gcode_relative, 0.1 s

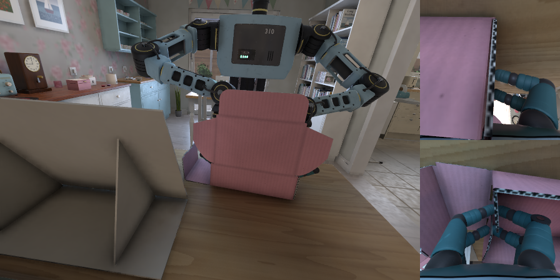R 443 -124 25, 21 -2 -98, 5 100 -1, 0, tips 18 3 123, 19 15 119, -19 7 117, -19 -7 116. L 496 83 24, 56 -15 -82, 21 98 -4, 7, tips 19 12 106, 19 -12 106, -19 -13 105, -19 11 107. Base. Camera 958 -128 323, -92 -4 -38, -7 100 5

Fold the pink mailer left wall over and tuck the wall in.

T2 G91 G1 X0.2 Y1.2 Z0.1 A0.7 B-0.3 C0.3 S0.0
T2 M100 (thumb) 0.0 -1.4 -0.2
T2 M100 (index) 0.0 1.4 0.3
T2 M100 (ring) 0.0 -0.9 0.4
